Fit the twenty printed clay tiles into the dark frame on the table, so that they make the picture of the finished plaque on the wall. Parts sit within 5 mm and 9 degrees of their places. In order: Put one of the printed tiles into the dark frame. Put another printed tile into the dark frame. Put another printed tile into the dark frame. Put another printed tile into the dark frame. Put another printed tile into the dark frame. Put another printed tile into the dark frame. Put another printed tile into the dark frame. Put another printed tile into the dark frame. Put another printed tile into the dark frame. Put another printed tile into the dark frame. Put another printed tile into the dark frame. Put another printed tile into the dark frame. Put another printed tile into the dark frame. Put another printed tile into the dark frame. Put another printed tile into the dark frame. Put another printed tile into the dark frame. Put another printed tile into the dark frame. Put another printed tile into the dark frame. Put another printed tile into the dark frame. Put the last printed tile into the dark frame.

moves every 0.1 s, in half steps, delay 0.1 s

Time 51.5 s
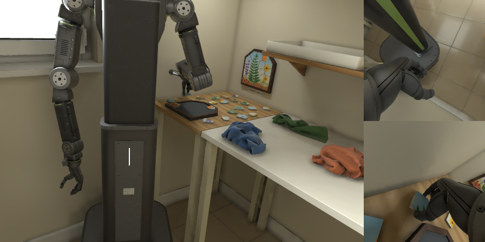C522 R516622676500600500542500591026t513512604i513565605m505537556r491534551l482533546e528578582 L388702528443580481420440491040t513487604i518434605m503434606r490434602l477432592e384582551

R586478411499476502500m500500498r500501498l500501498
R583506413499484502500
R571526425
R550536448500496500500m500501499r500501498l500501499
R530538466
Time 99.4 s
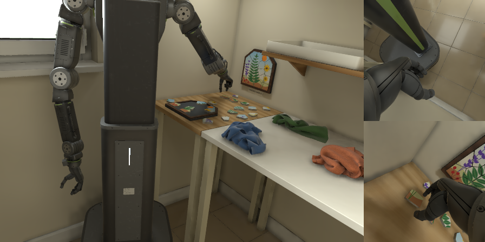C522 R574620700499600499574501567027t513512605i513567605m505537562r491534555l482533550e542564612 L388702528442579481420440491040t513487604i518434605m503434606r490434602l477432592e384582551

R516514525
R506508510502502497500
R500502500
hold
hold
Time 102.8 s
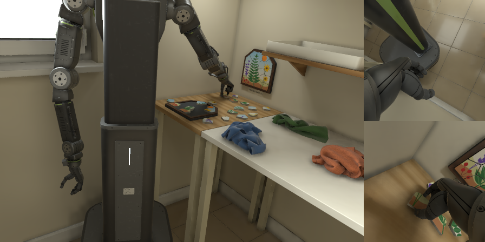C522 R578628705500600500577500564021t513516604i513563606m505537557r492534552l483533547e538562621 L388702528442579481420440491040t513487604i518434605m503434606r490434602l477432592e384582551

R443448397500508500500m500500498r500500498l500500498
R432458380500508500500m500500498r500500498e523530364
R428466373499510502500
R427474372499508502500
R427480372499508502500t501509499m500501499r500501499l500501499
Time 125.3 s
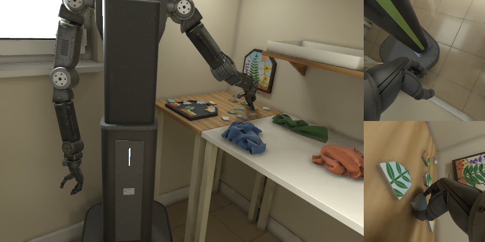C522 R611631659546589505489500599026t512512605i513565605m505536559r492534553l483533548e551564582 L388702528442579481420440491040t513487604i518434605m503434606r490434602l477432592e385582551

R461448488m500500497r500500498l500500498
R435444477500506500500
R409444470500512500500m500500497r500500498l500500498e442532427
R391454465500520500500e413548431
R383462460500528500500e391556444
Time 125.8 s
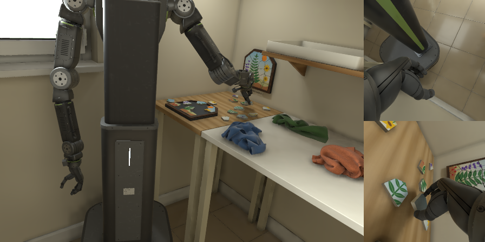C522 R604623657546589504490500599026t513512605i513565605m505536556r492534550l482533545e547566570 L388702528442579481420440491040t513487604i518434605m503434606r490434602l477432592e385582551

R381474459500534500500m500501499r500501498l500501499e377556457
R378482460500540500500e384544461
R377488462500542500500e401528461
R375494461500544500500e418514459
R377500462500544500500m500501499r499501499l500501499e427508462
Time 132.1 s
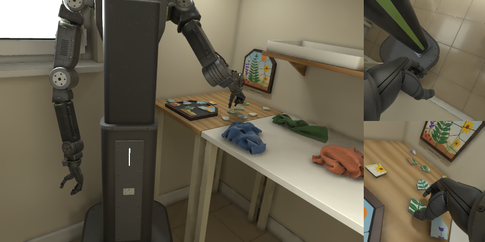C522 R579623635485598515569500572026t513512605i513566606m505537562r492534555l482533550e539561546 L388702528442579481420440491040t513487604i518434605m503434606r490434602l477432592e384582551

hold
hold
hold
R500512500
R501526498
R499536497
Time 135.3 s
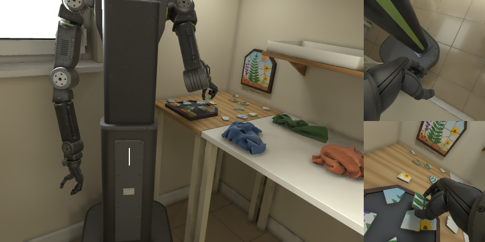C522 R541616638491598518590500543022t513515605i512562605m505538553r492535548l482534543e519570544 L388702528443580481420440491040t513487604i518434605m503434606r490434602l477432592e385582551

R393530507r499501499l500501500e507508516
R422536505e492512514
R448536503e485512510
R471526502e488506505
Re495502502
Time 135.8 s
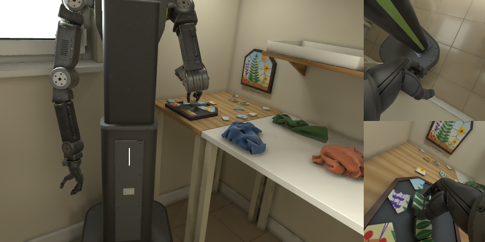C522 R524622639491598518590500543022t513515605i512562605m505538553r491536547l482535543e519571546 L388702528443580481420440491040t513487604i518434605m503434606r490434602l477432592e385582551

R496506500502500501500
hold
hold
hold
R501504503498502499500
R503510504498504499500
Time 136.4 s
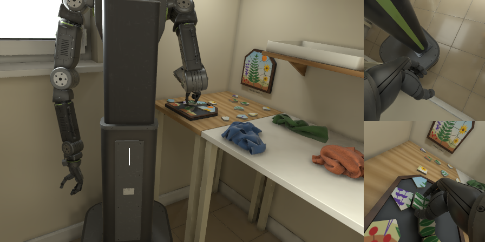C522 R522624639491598519590500543022t513515605i512562605m505538553r491536547l482535543e518571546 L388702528442580481420440491040t513487604i518434605m503434606r490434602l477432592e385582551

R503514504
R502514501
R500512500e509500505
R498510499e518498505
R498510499e524498506
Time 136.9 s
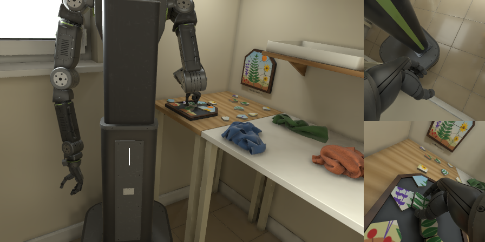C522 R523626639491598518591500542022t513515605i512562605m505538553r491536547l482535543e518572547 L388702528443580481420440491040t513487604i518434605m503434606r490434602l477432592e385582551

R498510499e523498508
R500508500
Rt501507499i501493499
Rt500502500i500498500
Rt500499500i500501500
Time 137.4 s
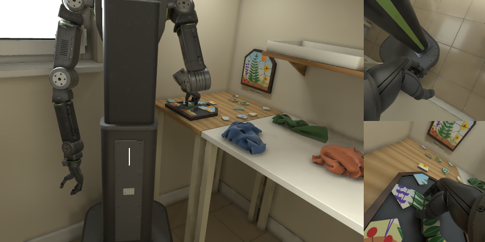C522 R522628639492598518591500542022t513515605i512562605m505538553r491536547l482535543e522572548 L388702528442580481420440491040t513487604i518434605m503434606r490434602l477432592e384582551

Rt500499500i500501500
Rt500498500i500502500
hold
hold
R501490503i500501500m500499503r500500502l500500501
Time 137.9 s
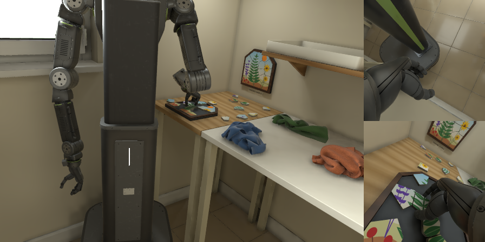C522 R522628639491598518591500542026t513513605i512565606m505538553r491536547l482535543e522572548 L388702528442580481420440491040t513487604i518434605m503434606r490434602l477432592e384582551

R504476505m500500505r500499503l501498503
R515460515m500500505r500498506l500498504
R530450528m500500505l500499502e515502518
R551450549m500499504r500500503l500500501e524508536
R567458565m500499503r500500502l501500501
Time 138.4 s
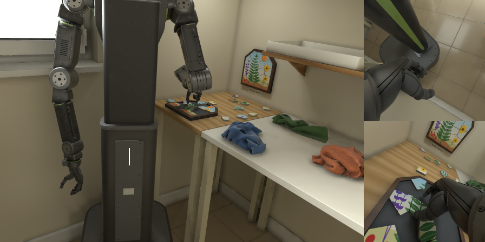C522 R525623641492598518591500542026t513512605i512565606m505537559r491534553l482533547e523572549 L388702528443580481420440491040t513487604i518434605m503434606r490434602l477432592e384582551

R581472577498498499500m500500502
R585484582495498497500r500500502l500500501
R589496584490494494500l500500501
R586506584484492491500l500500501e555498599
R580514579479490488500l501500501
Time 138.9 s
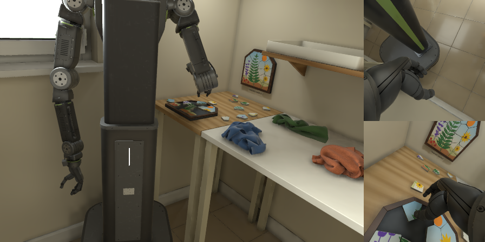C522 R541618656492599515590501543026t513512605i512566606m505537562r491534555l482533548e531574563 L388702528442580481420440491040t513487604i518434605m503434606r490434602l477432592e385582551

R570520568477490487500l501500501
R551524551481492489500
R534524533487494490500l500500501
R516518516
R506508506497498496500
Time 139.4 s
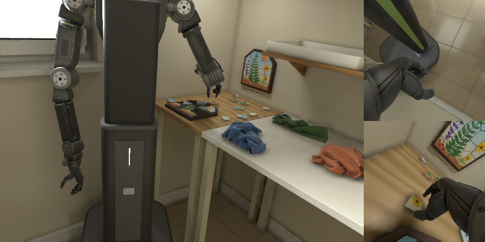C522 R554622669499600501587501549026t513512605i512566606m505537562r491534556l482533550e539573581 L388702528442579481420440491040t513487604i518434605m503434606r490434602l477432592e385582551

hold
hold
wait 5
R499514497
R499526497
R499536497500502500500
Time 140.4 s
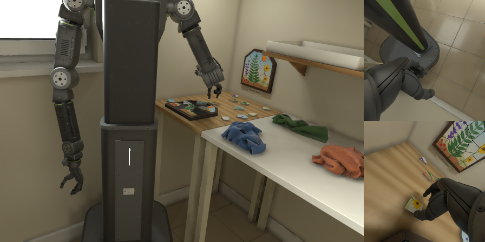C522 R555624670500600500587500549026t513512605i512566606m505537562r491534556l482533550e539573582 L388702528442580481420440491040t513487604i518434605m503434606r490434602l477432592e385582551

R498536499
R498530499
R498522499
hold
hold
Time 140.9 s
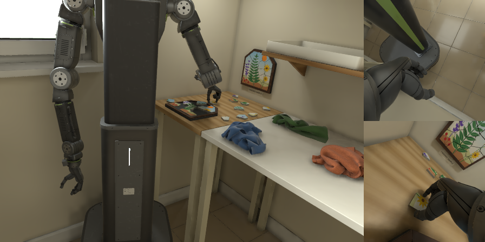C522 R555631669500600500587500549026t513512605i512566606m505537562r491534556l482533550e537574583 L388702528442580481420440491040t513487604i518434605m503434606r490434602l477432592e385582551

hold
R498500499t500503500i500497500
Rt500505500i500494500
Rt500506500
Rt500505500
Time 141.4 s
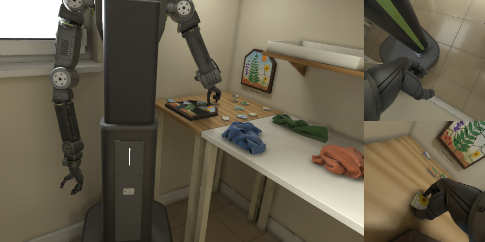C522 R555631669500600500587500549022t513515605i512563606m505537562r491534556l482533550e536574583 L388702528442579481420440491040t513487604i518434605m503434606r490434602l477432592e385582551

Rt500504499i501495499r500500499
Rt501508498i502490498m500500497r500500497l500500498
R500498500t501509498i502489498l501500498
R499488497t501510498i501490498m500500497l501500498
R497474494m500500497r500500498l501501498
R491456479r500500498e516490475
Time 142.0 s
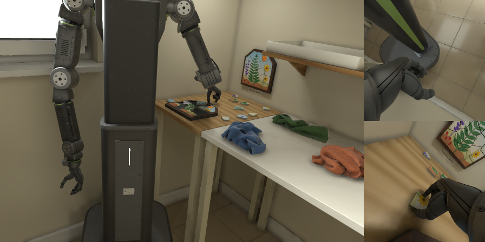C522 R555631669500600500587500549020t513516604i513561605m505537560r491534553l482533548e536574583 L388702528442579481420440491040t513487604i518434605m503434606r490434602l477432592e385582551

R485442462m500500497r500500498l500500498
R472436432
R460442402m500500498r500500498l500500498
R453454382499500502500m500500498r500500498e467494383
R451466374499498502500e454490374
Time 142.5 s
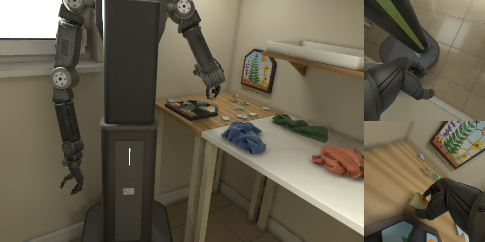C522 R551620660500600500587500549020t513516604i513561605m505537555r492534550l482533545e539572572 L388702528442579481420440491040t513487604i518434605m503434606r490434602l477432592e385582551

R452478380499486502500m500501498r500501498l500501499
R457488392500472500500
R466496413498460499500
R473502430500454500500
R477504446499452502500r500501499l500501499
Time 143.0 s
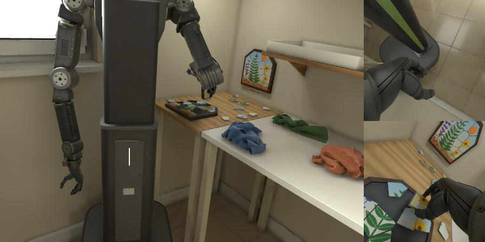C522 R543616638500600501582500557020t513516604i513561605m505538553r492535548l482534544e534565547 L388702528442580481420440491040t513487604i518434605m503434606r490434602l477432592e385582551

R481504455499452502500
R483502461500450500500e548426463
R485504462500450500500
R485504464500450500500
R486504467499452502500
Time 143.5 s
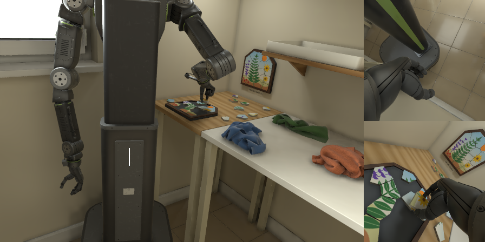C522 R538616626500600500555500584020t513516604i513561605m505538553r492535547l482535543e542550536 L388702528442580481420440491040t513487604i518434605m503434606r490434602l477432592e385582551

R487504470499452502500e539438492
R486506472499450502500e507460479
R488506473500450500500e473486467
R488506473500450500500e453502458
R490506474502452501500e451508464
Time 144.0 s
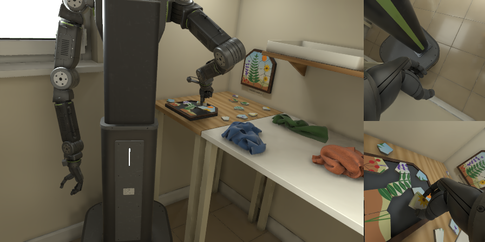C522 R536618620500600499521501598020t513516604i513561605m505538553r492535547l482535543e546540532 L388702528442579481420440491040t513487604i518434605m503434606r490434602l477432592e385582551

R490506476502452501500e460506473
R491508479503452499500e471504482
R491508479501450498500e483502490
R491510479500450500500e493502496
R489512478500450500500e502500501
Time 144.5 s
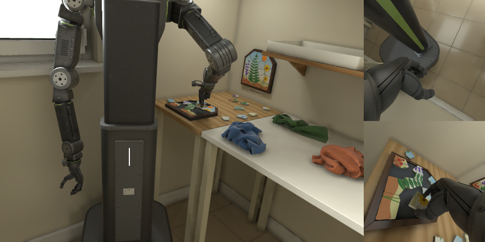C522 R534619615500600500487500599020t513516604i513561605m505538553r492535547l482535543e539541526 L388702528442580481420440491040t513487604i518434605m503434606r490434602l477432592e385582551

R490512481500454500500e510498506
R491514483500458500500e516498509
R493516487500468500500e512502511
R496518491500476500500e509504509
R497512496500486500500e505504507
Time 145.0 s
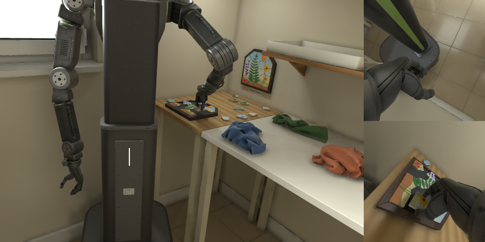C522 R532622611500600500458500591020t513516604i513561605m505538553r492535547l482535543e540541527 L388702528442580481420440491040t513487604i518434605m503434606r490434602l477432592e384582551

Re503504504
hold
hold
hold
hold
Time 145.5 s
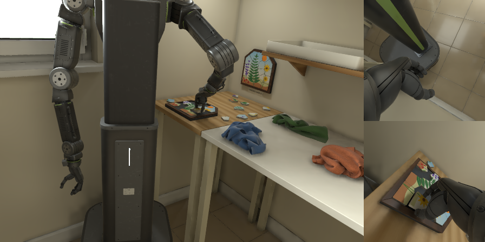C522 R532624610500600500451500587020t513516604i513561605m505538553r492535547l482535543e541542528 L388702528442580481420440491040t513487604i518434605m503434606r490434602l477432592e384582551

hold
hold
R499500502
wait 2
R498506503501500498500t502509499r500501500e489510499
R497510505502500497500e479518497
R497514505e472524496
R498514503e472524496
R498510503501500498500e474522497
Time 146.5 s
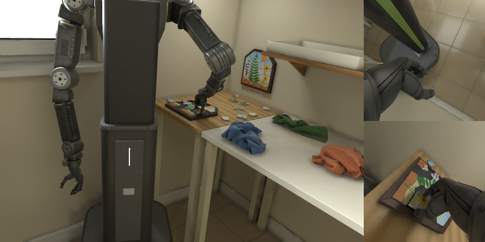C522 R532625610501600501451500587021t514516605i513561605m505538553r492536547l482535543e538544528 L388702528443580481420440491040t513487604i518434605m503434606r490434602l477432592e385582551

R498508503e476518498
Re476516498
R499504502
R500502500e485510498
R498502499t500507499i501493499
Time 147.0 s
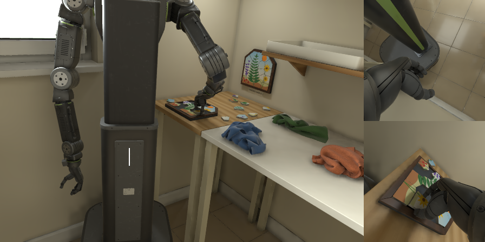C522 R531627611502600502451499587021t514516605i513561605m505538553r492536547l482535543e533548528 L388702528442580481420440491040t513487604i518434605m503434606r490434602l477432592e385582551

R498500499t500503500i500498500
Rt500499500i500501500
Rt500499500i500501500
Rt500498500i500501500
Ri500501500
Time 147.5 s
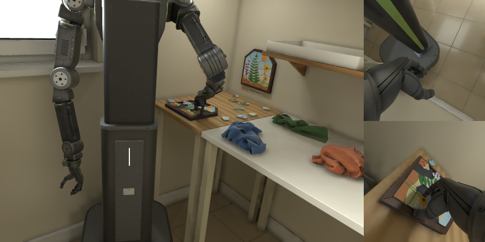C522 R531627610502600502451500587023t514514605i513563606m505538553r492536547l482535543e532549527 L388702528442580481420440491040t513487604i518434605m503434606r490434602l477432592e385582551

R499498502
R498488503i500501500m500500501r500500501l500500501
R496476507500502500500m500499503r500498502l500498502
R488460518500510500500t499500500i500501500m500500505r500499503l500499502
R475450532500518500500t499498500i500503500m500500505r500497503l501499504
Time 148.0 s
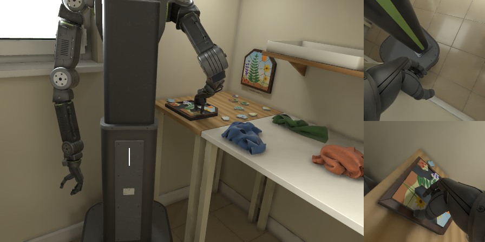C522 R531625611502600502451500587024t514513605i513564606m505538554r492536548l481535544e532548527 L388702528442580481420440491040t513487604i518434605m503434606r490434602l477432592e385582551

R459452553499526502500t499494500i500507500m500500505r500499505
R449458568499534502500m500499504
R448472574499536502500m500499503l500500501
R452486570500536500500r500500502l500500501e437566536
R463498555500528500500l500500501e457548531
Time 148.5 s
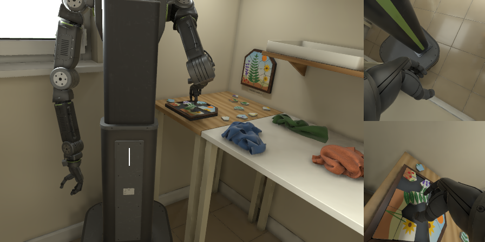C522 R523616622501600501471500596033t513508605i513571606m505536562r492534554l482534548e522556529 L388702528443580481420440491040t513487604i518434605m503434606r490434602l477432592e385582551

R471506539500520500500l500500501e475532525
R483506523500512500500e487518516
Rl500499501
hold
hold
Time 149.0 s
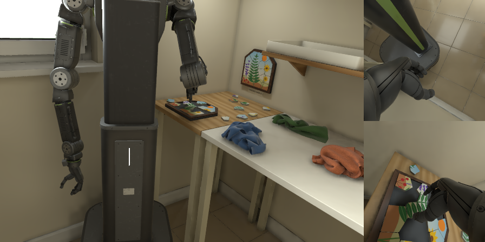C522 R518617629501600500482500598033t513507605i513571606m505536562r492534555l482533549e516563534 L388702528443580481420440491040t513487604i518434605m503434606r490434602l477432592e385582551

hold
Re526490498
Re575472501
Re615454507
Re635442520
Re635436534
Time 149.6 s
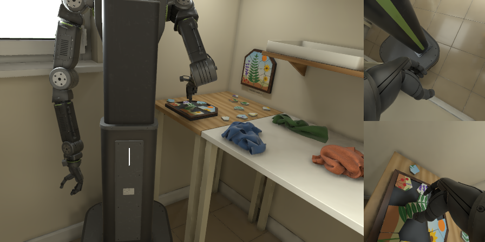C522 R518617629502600500483500598033t513507605i513571606m505536562r492534555l482533550e525560534 L388702528443580481420440491040t513487604i518434605m503434606r490434602l477432592e385582551

Re628434546
Re618436556
Re608436565
Re599436573
Re581444572
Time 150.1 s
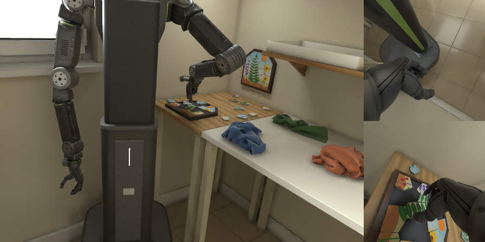C522 R518617629502600500482500598033t513507605i513571606m505536562r492534555l482533550e551547543 L388702528442579481420440491040t513487604i518434605m503434606r490434602l477432592e385582551

hold
hold
hold
hold
hold
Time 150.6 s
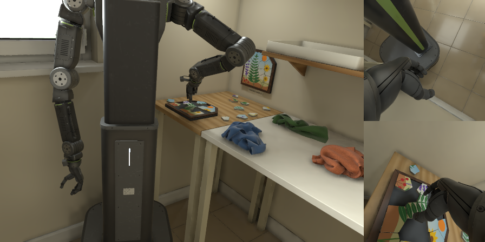C522 R518617629501600500482500598033t513507605i513571606m505536562r492534555l482533550e561540552 L388702528442579481420440491040t513487604i518434605m503434606r490434602l477432592e385582551

hold
R490496513
R481494526500502500500
R465494547500510500500
R453496563500518500500
R445500575500530500500e443600544
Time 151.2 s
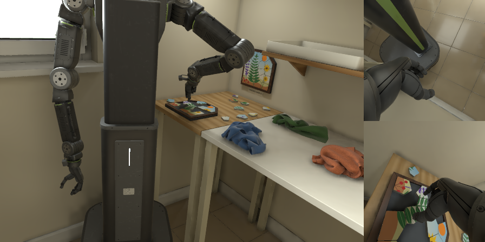C522 R516617632501600500484500599033t513507605i513571606m505536562r492534555l482533550e560543554 L388702528442580481420440491040t513487604i518434605m503434606r490434602l477432592e385582551

R439502581500538500500
R439506581499542502500
R441508577499544502500
R443510574501544503500
R445512570502546501500
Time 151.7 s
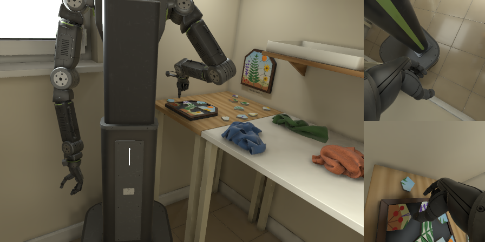C522 R504618648501600499510500600033t513507605i513571606m505536562r492534555l482533550e545566564 L388702528443580481420440491040t513487604i518434605m503434606r490434602l477432592e385582551

R451516564502542501500
R456518555500538500500
R466520541500528500500
R477522529500520500500
R487516516
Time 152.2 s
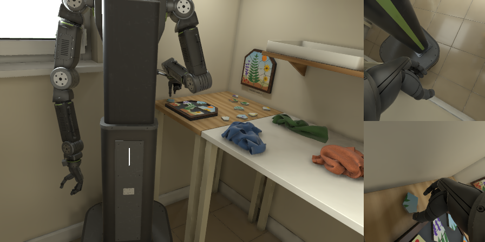C522 R495621661500600499538501592033t513507605i513571606m505536562r492534555l482533550e523579574 L388702528443580481420440491040t513487604i518434605m503434606r490434602l477432592e385582551

R494508506502506501500
hold
hold
hold
hold
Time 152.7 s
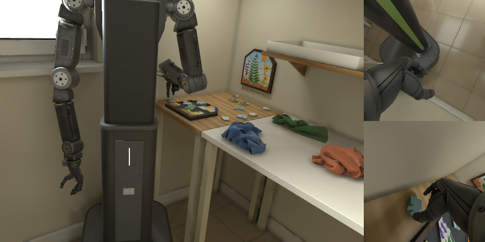C522 R493623663500600500543500590033t513507605i513571606m505536562r492534555l482533550e519580575 L388702528443580481420440491040t513487604i518434605m503434606r490434602l477432592e385582551

hold
R503500499
hold
hold
R501500498
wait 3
R500512500
R500526500501498498500
R500536500e503500504
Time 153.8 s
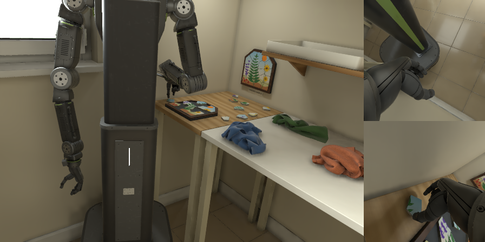C522 R493624663500600500543500590033t513507605i513571606m505536562r492534555l482533550e520580575 L388702528443580481420440491040t513487604i518434605m503434606r490434602l477432592e385582551

R498536499500498500500
R500528500
R500522500
hold
hold
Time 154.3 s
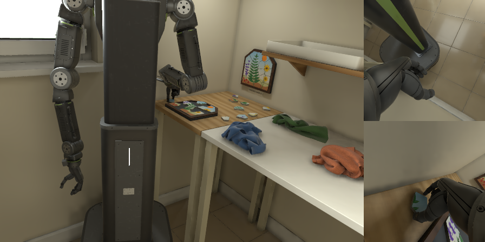C522 R493631663500600500542500591033t513507605i513571606m505536562r492534555l482533550e520580575 L388702528443580481420440491040t513487604i518434605m503434606r490434602l477432592e385582551

hold
Rt500502500i500498500
Rt500504500i500496500
Ri500496500
Rt500504500i500496500
Rt500503500
Rt500507499i500492499m500500498r500500498l501500498
R500498500t500509499i500491499m500500497
R501488498t500510499i501490499r500500497
R504476497500502500500m500500497l501500498
